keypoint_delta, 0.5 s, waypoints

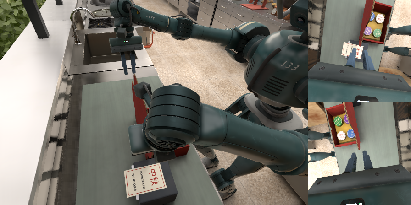R -81 349 535, 11 93 -36, -96 0 -30, 20. L 12 343 209, -9 93 37, 97 0 24, 20. Base. Camera 588, 3 69 72, 100 -4 0

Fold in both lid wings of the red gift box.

R505530490 L500540515 B500501500
